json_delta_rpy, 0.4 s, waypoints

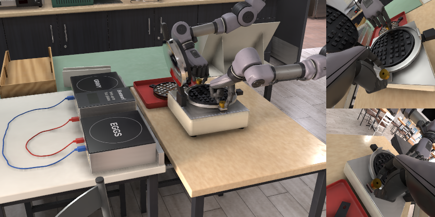R 485 -134 130, 1 0 -100, -45 89 0, 15, tips 12 25 124, 22 66 125, 5 43 67, -11 40 59, -27 38 55. L 476 100 130, -1 0 -100, -52 86 1, 14, tips 14 -26 123, 22 -67 126, 5 -43 67, -12 -41 60, -27 -37 54. Base. Camera 1026 1271 747, -23 -86 -45, -96 26 0

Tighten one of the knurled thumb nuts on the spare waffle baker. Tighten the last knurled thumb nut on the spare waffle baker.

{"right": {"position": {"x": -1.5, "y": 1.3, "z": 1.1}, "rotation": {"roll": 0.1, "pitch": 0.6, "yaw": 28.9}, "grip": 0.09, "thumb": {"thumb_x": 2.9, "thumb_y": 7.3, "thumb_z": -0.3}, "index": {"index_x": -0.1, "index_y": -4.3, "index_z": -0.8}, "middle": {"middle_x": 0.0, "middle_y": 0.3, "middle_z": 7.4}, "ring": {"ring_x": -0.1, "ring_y": -0.5, "ring_z": 6.7}, "little": {"little_x": -0.1, "little_y": -0.6, "little_z": 5.0}}, "left": {"position": {"x": -0.6, "y": 0.0, "z": 0.1}, "rotation": {"roll": -0.3, "pitch": -0.5, "yaw": 26.8}, "grip": 0.00, "thumb": {"thumb_x": 1.9, "thumb_y": -8.3, "thumb_z": -1.0}, "index": {"index_x": -1.2, "index_y": 11.0, "index_z": -2.6}, "middle": {"middle_x": 0.0, "middle_y": -0.1, "middle_z": 5.9}, "ring": {"ring_x": 0.2, "ring_y": 0.6, "ring_z": 5.1}, "little": {"little_x": -0.1, "little_y": -0.2, "little_z": 5.0}}, "base": {"forward": 0.0, "left": -0.1, "turn_left": 0.0}}
